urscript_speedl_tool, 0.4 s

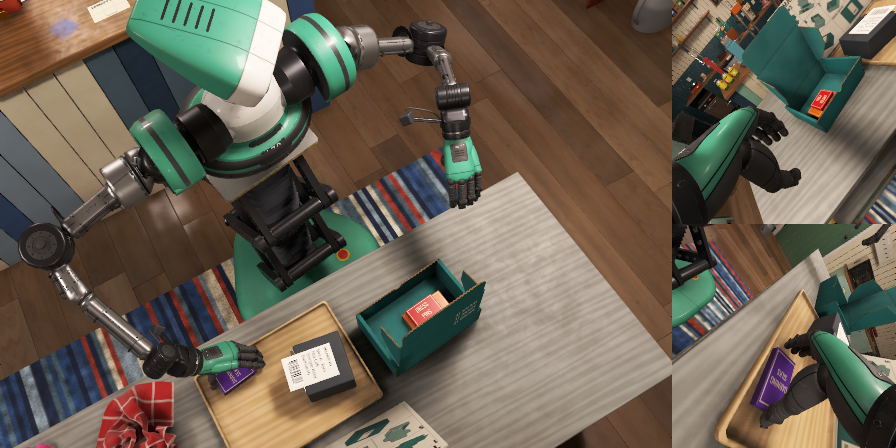R -373 1511 379, 18 95 -24, 83 -1 56, 96, tips 15 -12 123, 21 106 124, 4 106 125, -12 107 122, -28 104 102. L 144 1329 731, 3 99 -11, -11 11 99, 52, tips 15 -13 124, 21 -80 125, 4 -80 125, -12 -81 122, -28 -83 109. Base. Camera 2395, -8 89 44, 100 9 0

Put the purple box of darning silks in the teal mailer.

speedl(in_tool([0.001, 0.000, 0.002, 0.00, 0.00, 0.00]), a=5) # right
rq_move(10) # right
set_thumb([0.000, 0.011, 0.002]) # right
set_index([0.000, -0.021, 0.002]) # right
set_middle([0.000, -0.012, 0.000]) # right
set_ring([0.000, -0.012, 0.000]) # right
set_little([0.001, -0.011, 0.005]) # right
speedl(in_tool([0.000, 0.000, 0.000, 0.00, 0.00, 0.00]), a=5) # left
rq_move(116) # left
set_thumb([0.000, 0.000, 0.000]) # left
set_index([0.000, 0.000, 0.000]) # left
set_middle([0.000, 0.000, 0.000]) # left
set_ring([0.000, 0.000, 0.000]) # left
set_little([0.000, 0.000, 0.000]) # left
set_base([0.000, 0.000, 0.000])
